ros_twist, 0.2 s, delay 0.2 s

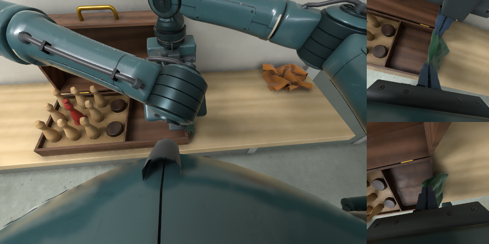R 476 -13 977, 0 -1 -100, 3 -100 1, 2. L 364 -7 978, 55 3 -83, 4 -100 -1, 3. Base. Head -5 55. Camera 101 -7 1306, 57 -5 -82, -9 -100 0

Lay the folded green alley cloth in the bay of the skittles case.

right_twist: {linear: {x: 0.007, y: 0.074, z: -0.041}, angular: {x: 0.00, y: 0.00, z: 0.00}}
right_gripper: {position: 0.005}
left_twist: {linear: {x: 0.008, y: 0.072, z: -0.046}, angular: {x: 0.00, y: 0.00, z: 0.00}}
left_gripper: {position: 0.006}
cmd_vel: {linear: {x: 0.000, y: 0.000}, angular: {z: 0.00}}
head: {pan: 0.00, tilt: 0.00}
